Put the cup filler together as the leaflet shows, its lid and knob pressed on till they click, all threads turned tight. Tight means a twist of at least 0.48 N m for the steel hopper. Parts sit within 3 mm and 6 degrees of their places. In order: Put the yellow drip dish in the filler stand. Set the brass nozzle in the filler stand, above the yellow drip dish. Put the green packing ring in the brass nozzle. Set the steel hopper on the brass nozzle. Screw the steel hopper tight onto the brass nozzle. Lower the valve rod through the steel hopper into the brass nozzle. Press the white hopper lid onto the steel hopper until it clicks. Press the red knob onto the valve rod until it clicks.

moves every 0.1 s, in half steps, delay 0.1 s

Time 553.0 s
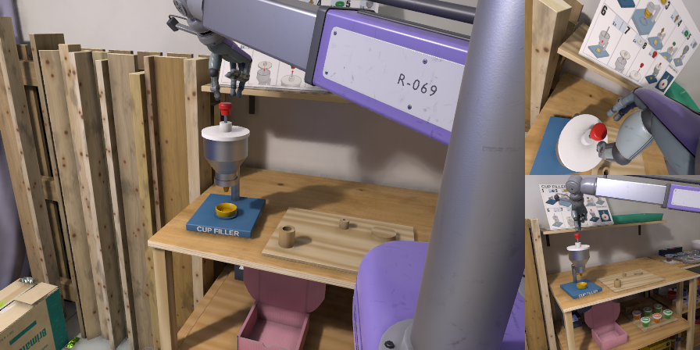C521 R481535483500600500563500577046t515515622i524576623m506577623r491530574l482531566e483488438

R529460452r500501503l500501502
R521476466r500501502l500501502
R511490482l500501502
hold
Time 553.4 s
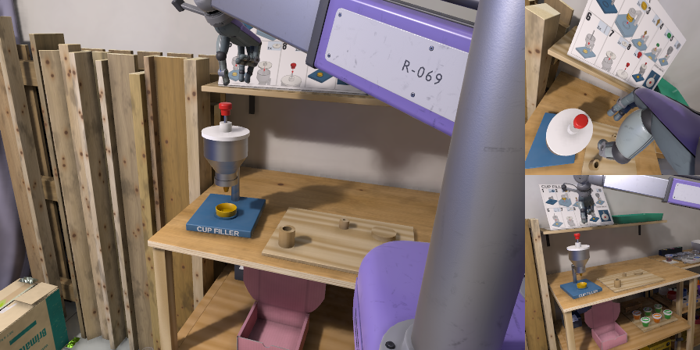C521 R486528475500600500563500577044t515518622i523577623m506577623r491531578l482532569e487484431

R502498499
hold
hold
hold
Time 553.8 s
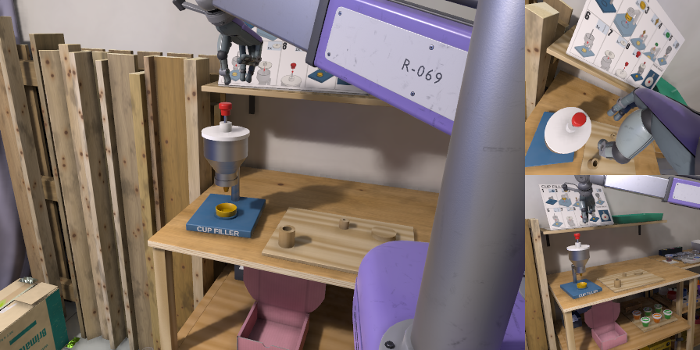C521 R486528475500600500563500577044t515518622i523577623m506577623r491531578l482532570e487484431

hold
hold
hold
hold
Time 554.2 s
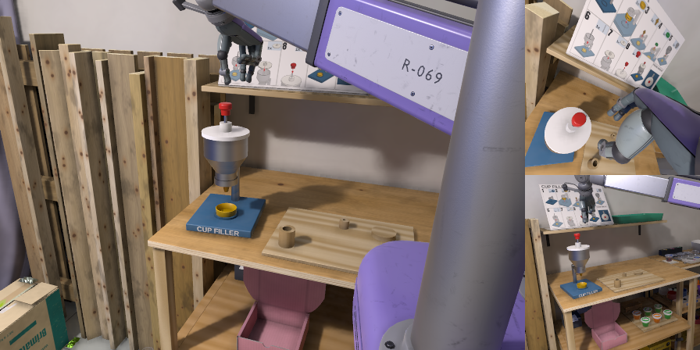C521 R486528475500600500563500577044t515518622i523577623m506577623r491531578l482532570e487484432

done
